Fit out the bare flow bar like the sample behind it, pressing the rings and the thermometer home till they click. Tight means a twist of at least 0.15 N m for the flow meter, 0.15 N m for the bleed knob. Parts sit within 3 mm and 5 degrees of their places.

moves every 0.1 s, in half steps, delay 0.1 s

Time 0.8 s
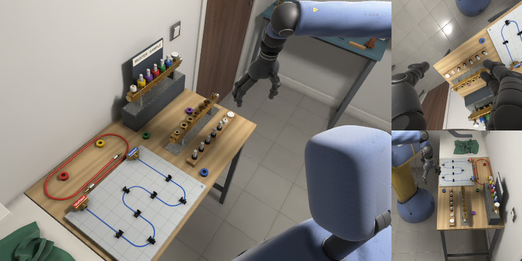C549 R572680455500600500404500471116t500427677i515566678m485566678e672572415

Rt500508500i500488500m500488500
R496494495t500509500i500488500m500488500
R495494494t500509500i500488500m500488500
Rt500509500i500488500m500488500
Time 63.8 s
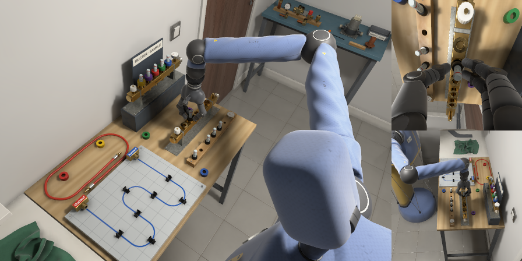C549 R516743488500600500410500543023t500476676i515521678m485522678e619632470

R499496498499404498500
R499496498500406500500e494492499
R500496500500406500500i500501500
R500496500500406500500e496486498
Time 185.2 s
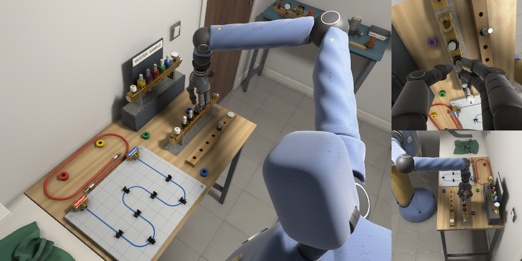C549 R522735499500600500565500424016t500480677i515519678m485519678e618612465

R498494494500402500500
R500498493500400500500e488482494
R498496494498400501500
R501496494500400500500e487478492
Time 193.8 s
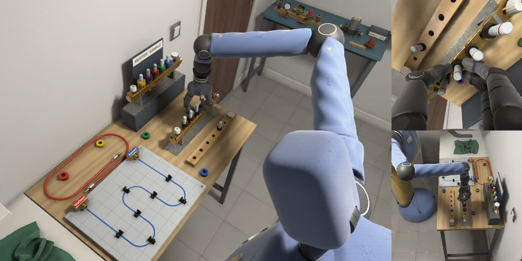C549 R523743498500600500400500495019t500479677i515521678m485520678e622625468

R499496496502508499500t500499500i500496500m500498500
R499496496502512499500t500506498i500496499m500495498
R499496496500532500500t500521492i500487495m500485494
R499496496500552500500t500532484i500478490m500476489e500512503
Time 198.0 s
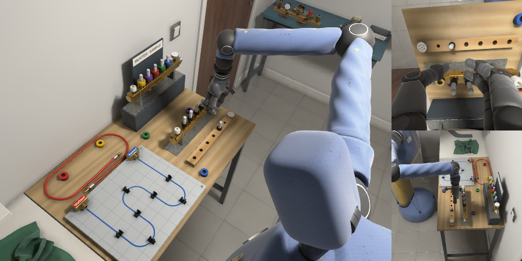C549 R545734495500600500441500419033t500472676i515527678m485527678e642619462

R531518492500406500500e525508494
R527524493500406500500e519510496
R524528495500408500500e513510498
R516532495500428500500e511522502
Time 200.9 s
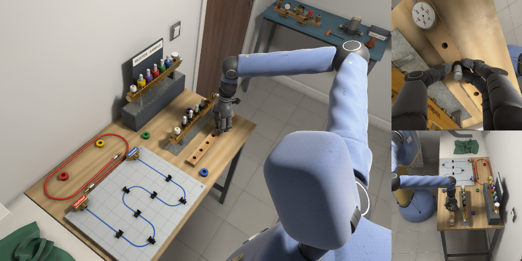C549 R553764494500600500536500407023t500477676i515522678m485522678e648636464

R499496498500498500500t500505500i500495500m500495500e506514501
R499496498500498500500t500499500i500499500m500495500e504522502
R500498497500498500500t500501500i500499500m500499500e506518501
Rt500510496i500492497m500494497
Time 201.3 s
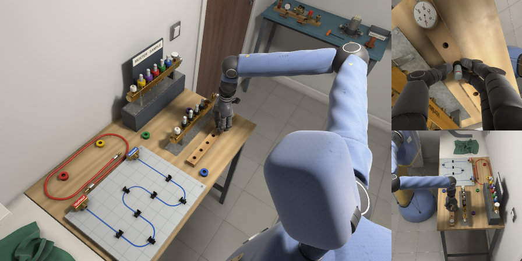C549 R553764494500600500538500407017t500479677i515519678m485518679e649638464

Rt500519492i500486495m500488495
Ri500487495
hold
R499492496i500487495m500487495
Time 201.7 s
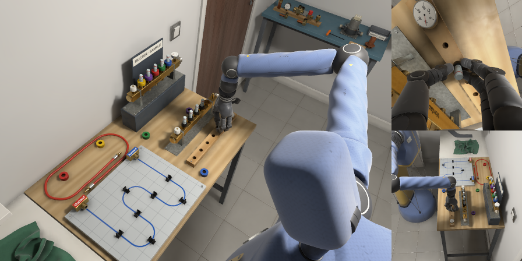C549 R553764494500600500538500408013t500482676i515518678m485517678e649639464

R500480497t500517493
R500464497i500486495
R500446497
R498432497t500518493m500486495
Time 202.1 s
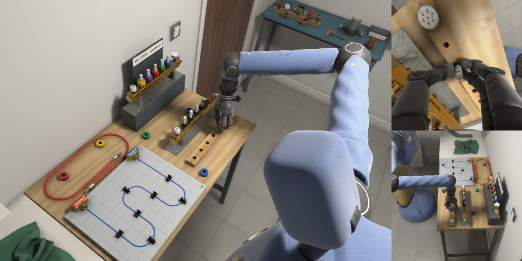C549 R554759494500600500538500408013t500482676i515518678m485517678e650638463

R494416502t500518492i500485494
R491408509500494500500t500520491i500483493m500484493e496466495
R487418517500462500500t500522490i500482493m500482493
R481436521500428500500
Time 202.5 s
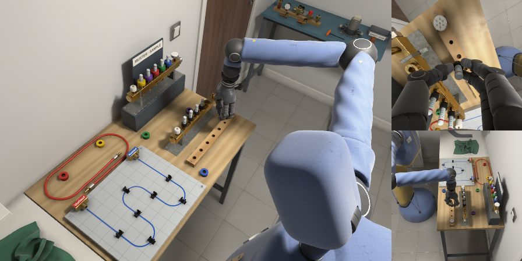C549 R552741495499600500543500410013t500482676i515518678m485517677e652632461

R477452529500414497500m500483493
R471460536500412497500e459468508
R471468538500412500500e453462507
R469476540500412500500e452462505
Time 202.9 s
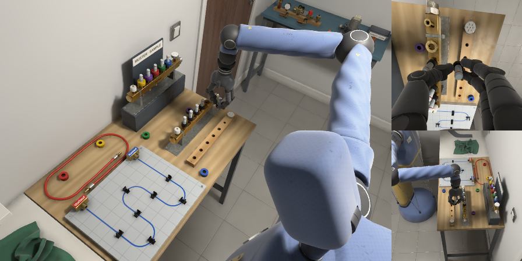C549 R547732503500600500589500454013t500482676i515518678m485517677e646625462

R467482543500412500500e449470508
R467488543500414500500e445480510
R467492543501416502500e447484509
R473496537503434500500
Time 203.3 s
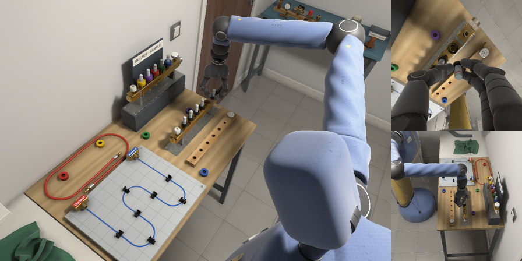C549 R540729513500600499598500517013t500482676i515518678m485517677e634618464

R477496529503464500500
R486496515501486502500
R495496504
hold
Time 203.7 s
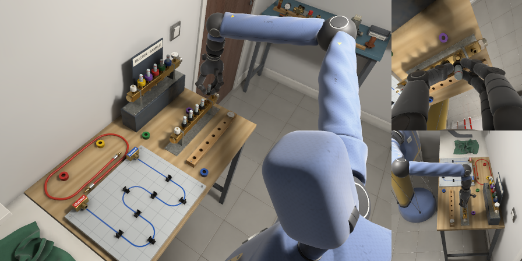C549 R536729519500600500591500541013t500482676i515518678m485517677e627616465

R500496497502500499500
hold
hold
hold
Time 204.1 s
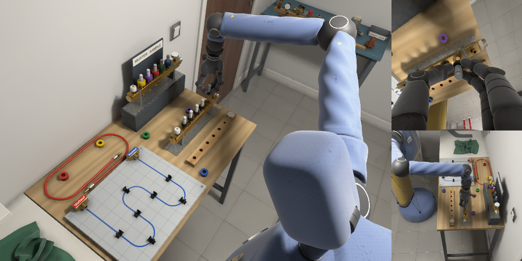C549 R536729519500600500591500542013t500482676i515518678m485517677e627616465

R501506494
R503516493503500500500
R501528494
R500534497
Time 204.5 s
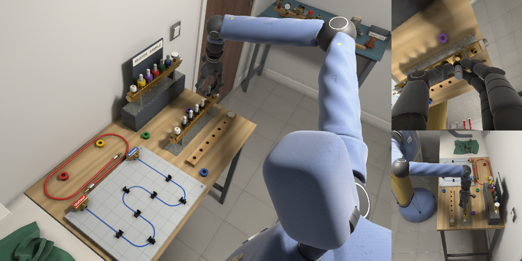C549 R536732518500600501591499541013t500482676i515518678m485517677e627617465

R500532497
R499524496
R499518496
R500512497
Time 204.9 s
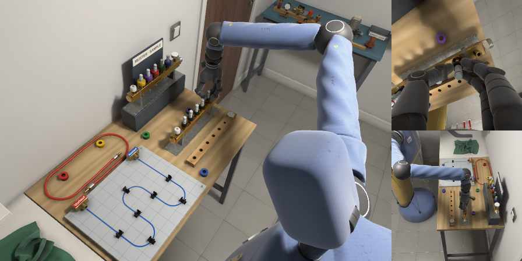C549 R536739518500600501591499541013t500482676i515518678m485517677e627620466

R500508497
R500508497
R499506496
R499502496497500500500
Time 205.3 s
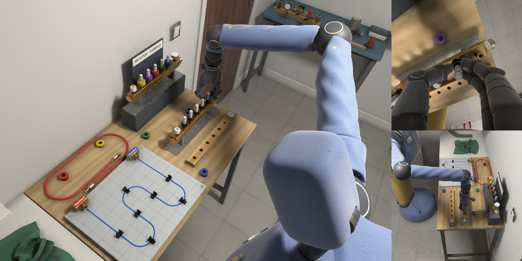C549 R536742518500600501591499541013t500482676i515518678m485517677e626622467

hold
R500500497
hold
hold
R500500497500522500500e492504503
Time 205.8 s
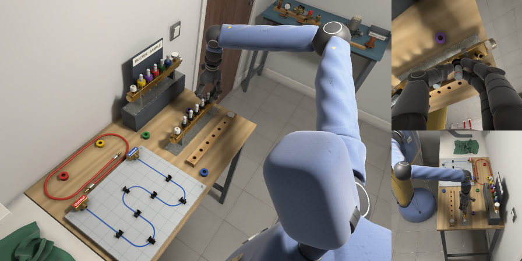C549 R536742518500600500591500541012t500482676i515518678m485517677e626622467

R499500498500548500500
R499500498500570500500
R499498498501588502500
R499498498501596502500e499522506
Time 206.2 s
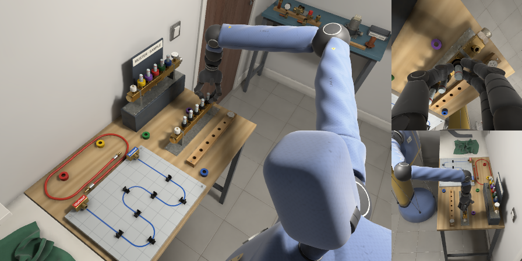C549 R536742519500600500600500503012t500482676i515518678m485517677e626623467

R499498498500596500500
R497498500500596500500
R500498500500596500500
R500498500500598500500e498518504
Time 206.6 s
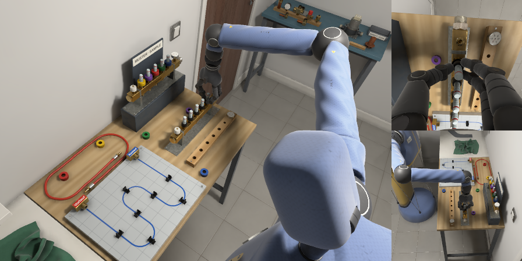C549 R536742519500600500577500436012t500482676i515518678m485517677e627627468

R500498500500590500500
R499498498502556499500
hold
R498498497500504500500
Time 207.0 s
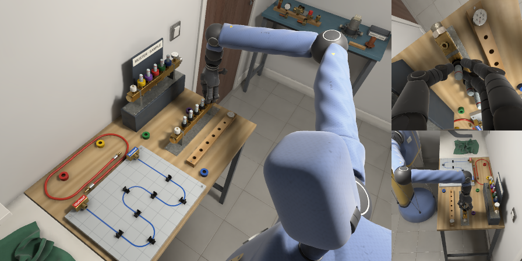C549 R536742520500600500535500406012t500482676i515518678m485517677e628630468

hold
Rt500516493i500486495m500487495
R500496497t500506498i500495499m500495499
R502496496501498502500t500499500i500501500m500501500
R502494496500496500500t500498500i500502500m500502500
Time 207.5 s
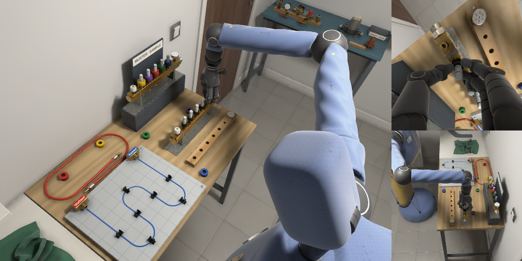C549 R536742520500600500535500406013t500482676i515518678m485517678e628630468

R500492497500496500500t500498500i500502500m500502500
R500482497500496500500
R500470497500490500500
R499460496500472500500m500501500
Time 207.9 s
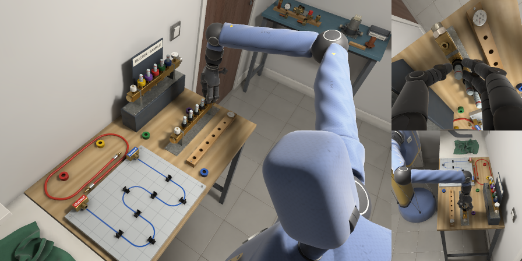C549 R536741520500600500537500407018t500479676i515520678m485520678e629630468

R496456495500454500500t500499500i500501500
R495468496500432500500e490478497
R496486498500414500500t500499500m500501500e484480499
R498494497500406500500t500499500e487484499
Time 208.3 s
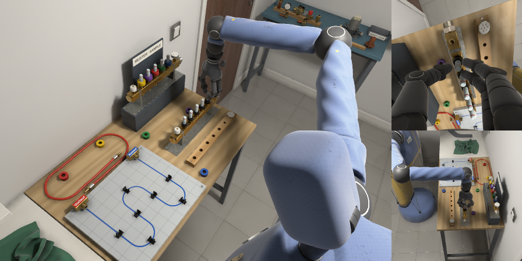C549 R536733520500600500566500425020t500478676i515521678m485520678e628625467

R498496494500404500500
R498496494500402500500
R500496493500402500500
R500496493500402500500e490484497
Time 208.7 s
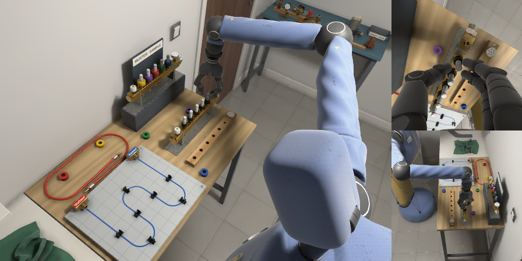C549 R536733519500600500598500479021t500477676i515521678m485521678e627621466

R501496494500400500500
R501496494500402500500
R504500495500402500500e489486498
R504502495500406500500
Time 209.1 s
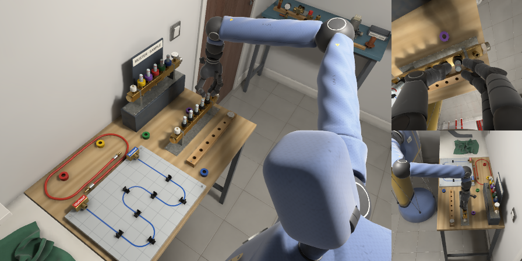C549 R536733519500600500581500559021t500477676i515521678m485521678e626617466

R502500496500440500500
R499500496500478500500
hold
hold
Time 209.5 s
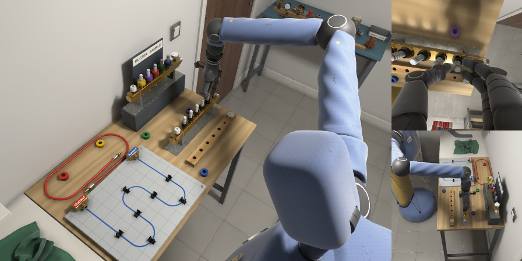C549 R536734518500600500546500589021t500477676i515521678m485521678e626615465

Rt500503500i500496500m500496500
R500496497500502500500t500504500i500495500m500495500
R500496497500504500500t500504500i500495500m500495500
Rt500504500i500494500m500495500
